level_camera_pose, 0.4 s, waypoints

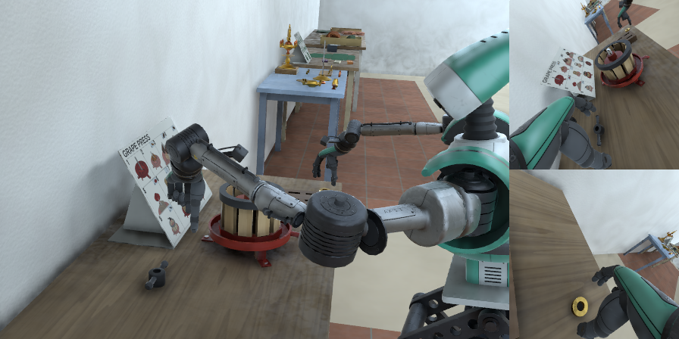R 276 647 1868, -1 100 0, -50 -1 86, 80, tips 15 0 124, 24 95 125, 6 94 125, -10 40 66, -21 39 59. L -112 485 1113, 0 100 0, 14 0 -99, 82, tips 15 1 124, 24 -96 125, 6 -95 125, -10 -40 66, -21 -39 60. Base. Camera 697, 1 32 95, 100 -4 0
R569662717499600500450499586080t500500500i500500500m500500500r500500500l500500500 L472621528500600500514500401082t500500500i500500500m500500500r500500500l500500500 B500500500

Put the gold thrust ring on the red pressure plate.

R569664716500600501450499587069t500506500i500494500m500495500l501500499 Lt501501500
